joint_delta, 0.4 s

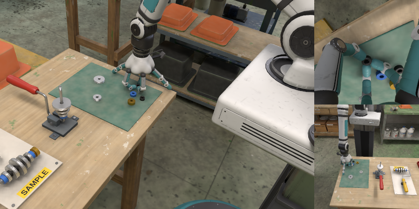R joints 6 54 106 0 21 -113, 545 -47 0, 0 0 -100, -29 96 0, 16, tips 0 -16 133, 113 -37 129, 9 13 133, -9 13 133, -113 -37 129. Torso joints 815. Base. Camera 27 708 709, 37 -66 -65, -81 -57 12

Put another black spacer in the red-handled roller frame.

R493461518498522515484t500505496i493502506m497497496r502497496l506502505 B500500500
